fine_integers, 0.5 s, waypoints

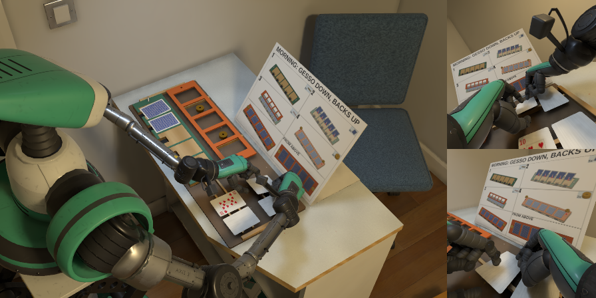R 615 -90 802, 7 64 -76, 96 15 22, 0, tips 21 44 80, 17 48 125, 6 44 74, -10 40 66, -23 39 59. L 543 -63 828, 42 -31 -85, -88 8 -46, 19, tips 15 -23 124, 15 -70 125, 6 -44 74, -10 -40 66, -21 -39 60. Base. Camera -155 -789 2099, 42 52 -74, 78 -62 1
61510,-8983,80224,-16452,-20767,-8273,0,2131,4439,8006,1725,4783,12451,610,4394,7402,-979,4001,6641,-2251,3886,5947,54324,-6350,82849,-18921,22092,-7984,1897,1532,-2300,12429,1546,-7024,12525,635,-4371,7416,-1018,-4008,6602,-2095,-3862,5984,0,0,0

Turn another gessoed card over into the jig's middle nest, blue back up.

61541,-8926,80191,-16360,-20819,-8239,0,2185,4399,8067,1730,4865,12501,609,4394,7394,-981,4001,6632,-2217,3827,5932,55083,-6383,82456,-18916,22075,-7987,821,1542,-3055,12434,1558,-6265,12533,633,-4372,7426,-1027,-4016,6542,-2060,-3867,5996,-5,-12,-3
